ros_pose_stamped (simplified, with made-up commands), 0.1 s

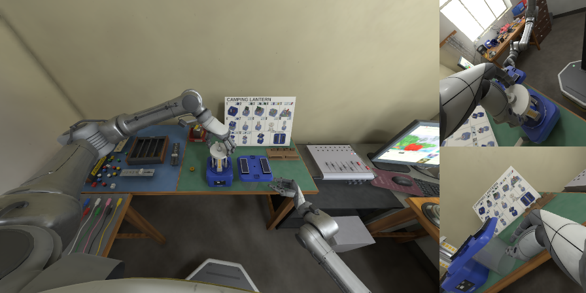R 517 -183 72, 33 92 -21, 94 -34 0, 4, tips 16 36 134, 17 65 136, 7 47 80, -11 44 72. L 558 73 217, -1 -3 -100, 26 97 -3, 78, tips 11 -3 134, 26 -96 136, 7 -98 135, -11 -47 60. Base. Head 8 46. Camera 134 11 684, 69 10 -72, 14 -99 0
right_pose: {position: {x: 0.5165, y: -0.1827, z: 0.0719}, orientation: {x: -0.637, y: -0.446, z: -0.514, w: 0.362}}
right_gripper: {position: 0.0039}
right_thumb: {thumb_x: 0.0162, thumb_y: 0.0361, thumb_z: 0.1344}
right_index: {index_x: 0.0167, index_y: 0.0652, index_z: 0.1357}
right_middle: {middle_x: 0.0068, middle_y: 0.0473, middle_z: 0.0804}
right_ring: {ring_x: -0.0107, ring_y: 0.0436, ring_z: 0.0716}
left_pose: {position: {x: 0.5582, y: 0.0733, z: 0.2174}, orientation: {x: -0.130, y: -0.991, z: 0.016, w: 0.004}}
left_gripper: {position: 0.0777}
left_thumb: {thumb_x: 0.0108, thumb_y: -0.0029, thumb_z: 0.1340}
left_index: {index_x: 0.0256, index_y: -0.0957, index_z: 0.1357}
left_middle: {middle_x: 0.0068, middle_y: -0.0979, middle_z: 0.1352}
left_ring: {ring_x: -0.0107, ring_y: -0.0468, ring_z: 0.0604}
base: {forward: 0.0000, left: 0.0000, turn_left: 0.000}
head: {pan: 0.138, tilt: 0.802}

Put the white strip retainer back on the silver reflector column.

right_pose: {position: {x: 0.5165, y: -0.1828, z: 0.0719}, orientation: {x: -0.637, y: -0.446, z: -0.514, w: 0.362}}
right_gripper: {position: 0.0036}
right_thumb: {thumb_x: 0.0156, thumb_y: 0.0362, thumb_z: 0.1343}
right_index: {index_x: 0.0163, index_y: 0.0652, index_z: 0.1357}
right_middle: {middle_x: 0.0067, middle_y: 0.0465, middle_z: 0.0799}
right_ring: {ring_x: -0.0107, ring_y: 0.0435, ring_z: 0.0717}
left_pose: {position: {x: 0.5583, y: 0.0727, z: 0.2127}, orientation: {x: -0.131, y: -0.991, z: 0.016, w: 0.004}}
left_gripper: {position: 0.0626}
left_thumb: {thumb_x: 0.0098, thumb_y: -0.0159, thumb_z: 0.1340}
left_index: {index_x: 0.0249, index_y: -0.0914, index_z: 0.1358}
left_middle: {middle_x: 0.0067, middle_y: -0.0904, middle_z: 0.1343}
left_ring: {ring_x: -0.0107, ring_y: -0.0469, ring_z: 0.0604}
